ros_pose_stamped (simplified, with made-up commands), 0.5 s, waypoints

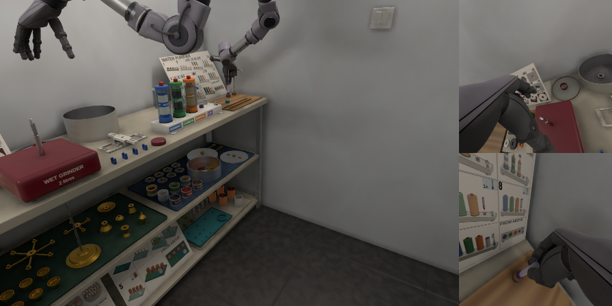R 236 -680 919, 0 0 -100, -5 -100 0, 5, tips 15 36 124, 21 57 125, 5 56 125, -11 40 64, -27 38 57. L 553 285 1184, 0 0 -100, -100 0 0, 96, tips 15 12 123, 26 -105 124, 5 -106 125, -16 -106 122, -40 -102 103. Base. Camera -79 1014 1252, 17 -89 -42, -98 -17 -3
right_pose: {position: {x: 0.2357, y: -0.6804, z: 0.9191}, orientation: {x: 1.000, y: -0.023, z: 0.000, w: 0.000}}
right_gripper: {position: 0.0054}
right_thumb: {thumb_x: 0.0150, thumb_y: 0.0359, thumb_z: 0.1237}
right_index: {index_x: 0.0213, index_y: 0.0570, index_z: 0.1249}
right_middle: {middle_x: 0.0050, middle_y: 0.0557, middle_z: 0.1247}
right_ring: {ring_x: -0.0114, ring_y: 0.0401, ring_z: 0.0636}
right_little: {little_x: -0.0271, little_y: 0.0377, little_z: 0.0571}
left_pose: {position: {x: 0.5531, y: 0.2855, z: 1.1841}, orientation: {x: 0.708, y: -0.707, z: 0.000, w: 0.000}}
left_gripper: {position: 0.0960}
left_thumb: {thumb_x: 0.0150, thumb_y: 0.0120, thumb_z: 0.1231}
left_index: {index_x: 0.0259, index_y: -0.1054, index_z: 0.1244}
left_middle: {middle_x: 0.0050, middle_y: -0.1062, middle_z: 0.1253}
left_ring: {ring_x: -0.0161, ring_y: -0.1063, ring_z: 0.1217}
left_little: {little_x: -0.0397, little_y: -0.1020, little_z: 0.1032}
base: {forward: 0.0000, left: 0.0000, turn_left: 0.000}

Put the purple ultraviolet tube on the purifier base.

right_pose: {position: {x: 0.2352, y: -0.6801, z: 0.9323}, orientation: {x: 1.000, y: -0.023, z: 0.000, w: 0.000}}
right_gripper: {position: 0.0000}
right_thumb: {thumb_x: 0.0160, thumb_y: 0.0469, thumb_z: 0.1205}
right_index: {index_x: 0.0203, index_y: 0.0510, index_z: 0.1230}
right_middle: {middle_x: 0.0050, middle_y: 0.0497, middle_z: 0.1227}
right_ring: {ring_x: -0.0114, ring_y: 0.0411, ring_z: 0.0580}
right_little: {little_x: -0.0271, little_y: 0.0377, little_z: 0.0534}
left_pose: {position: {x: 0.5533, y: 0.2853, z: 1.1841}, orientation: {x: 0.707, y: -0.707, z: 0.000, w: 0.001}}
base: {forward: -0.0002, left: -0.0001, turn_left: 0.000}
